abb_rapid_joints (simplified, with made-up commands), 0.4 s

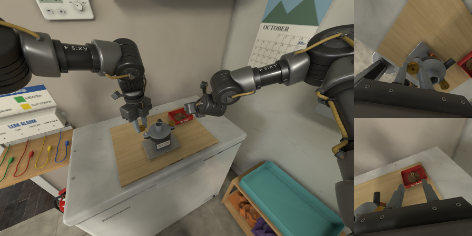R joints 117 29 -123 115 -47 -39 -19, 658 -187 179, 81 9 -57, 12 -99 0, 46. L joints 119 1 -118 80 -69 34 33, 564 53 174, -1 0 -100, 70 -71 -1, 29. Torso joints 692. Base. Camera 136 -17 549, 77 -15 -62, -19 -98 0
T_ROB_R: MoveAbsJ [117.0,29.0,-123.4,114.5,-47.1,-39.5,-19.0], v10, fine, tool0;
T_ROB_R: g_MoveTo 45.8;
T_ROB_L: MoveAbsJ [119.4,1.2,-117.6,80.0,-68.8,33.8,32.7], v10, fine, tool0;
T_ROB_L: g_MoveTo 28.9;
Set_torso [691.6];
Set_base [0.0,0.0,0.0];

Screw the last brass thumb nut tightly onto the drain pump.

T_ROB_R: MoveAbsJ [117.0,29.1,-123.4,114.5,-47.1,-39.4,-19.1], v10, fine, tool0;
T_ROB_L: MoveAbsJ [116.9,-1.1,-116.9,75.7,-70.1,32.7,40.5], v50, fine, tool0;
T_ROB_L: g_MoveTo 0.0;
